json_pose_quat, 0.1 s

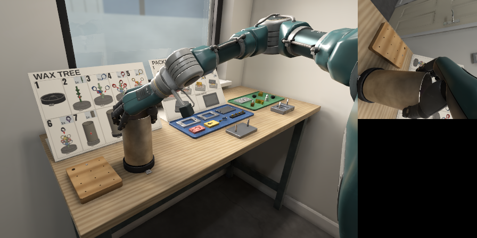R 571 -65 153, 48 -31 -82, 53 85 -1, 81, tips 15 0 125, 21 96 127, 5 97 125, -12 95 122, -28 96 107. Camera 142 304 414, 55 -73 -41, -79 -61 2
{"arm": {"position": [0.571, -0.065, 0.153], "rotation": [0.288, 0.260, 0.917, -0.088], "gripper": 0.081, "thumb": [0.015, 0.000, 0.125], "index": [0.021, 0.096, 0.127], "middle": [0.005, 0.097, 0.125], "ring": [-0.012, 0.095, 0.122], "little": [-0.028, 0.096, 0.107]}}

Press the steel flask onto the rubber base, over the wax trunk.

{"arm": {"position": [0.571, -0.064, 0.147], "rotation": [0.287, 0.260, 0.918, -0.087], "gripper": 0.066, "thumb": [0.014, 0.035, 0.122], "index": [0.019, 0.086, 0.128], "middle": [0.005, 0.085, 0.125], "ring": [-0.011, 0.090, 0.122]}}
